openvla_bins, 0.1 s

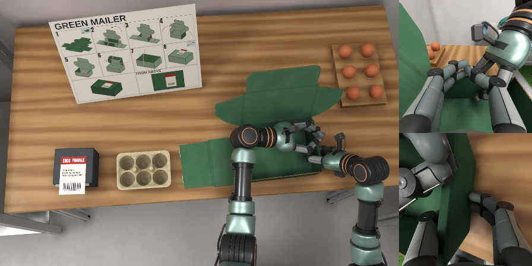R 358 64 1325, -39 -15 91, 91 -16 37, 13, tips 0 -15 144, 12 15 145, -12 15 145. L 353 12 1260, 96 -1 28, 8 96 -26, 0, tips 0 6 144, 12 -3 146, -12 -6 146. Base. Camera 1322, 0 -29 -96

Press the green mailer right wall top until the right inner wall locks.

128 128 128 128 128 128 25 128 128 128 128 128 128 128 128 128 127 127 126 128 128 128 0 128 128 128 128 128 128 128 128 128 128 128 128
